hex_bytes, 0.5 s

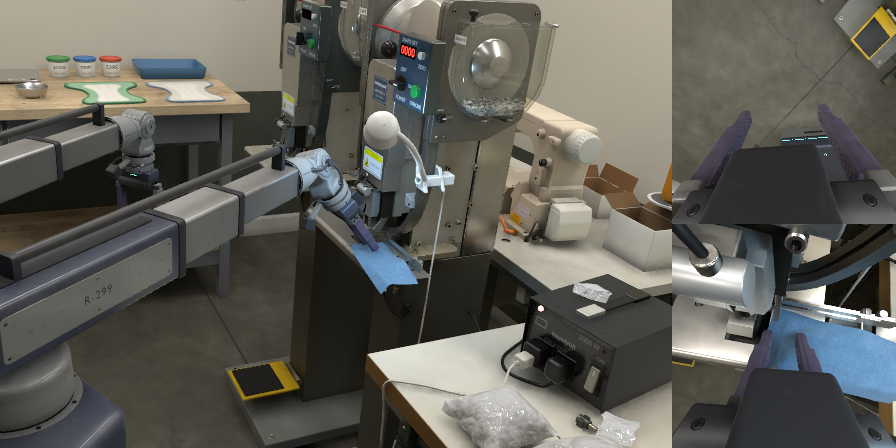R 119 610 1369, 55 78 31, 51 -2 -86, 27. L -401 663 1491, 0 100 0, 94 0 -34, 80. Camera 1486, 3 39 92, 100 -8 0

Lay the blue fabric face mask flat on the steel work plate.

7FE8267DF6CA81581C5C6800800800800800800000
